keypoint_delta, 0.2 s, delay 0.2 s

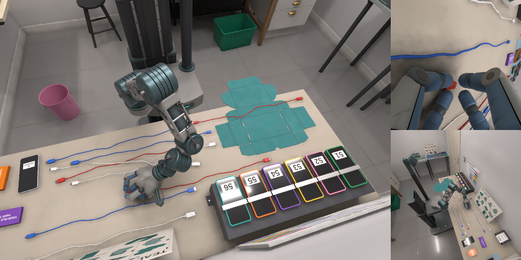R -233 823 197, -73 64 -25, -66 -54 52, 19, tips 0 -19 158, 19 0 157, 0 19 157, -19 0 158. Base. Camera 1668, 2 86 50, 100 -2 0

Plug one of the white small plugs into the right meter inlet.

R426500479503503498497498504t500500500i500500500m500500500r500500500 B500500500
